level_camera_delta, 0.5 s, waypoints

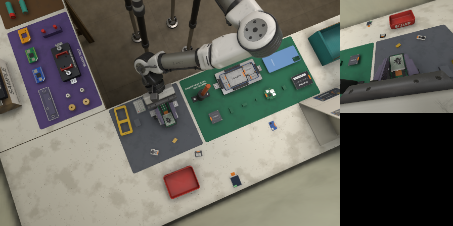R 6 841 98, 34 56 -75, -92 2 -40, 42. Base. Camera 1731, 1 99 14, 100 -1 0

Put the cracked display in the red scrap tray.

R500500500500500500492
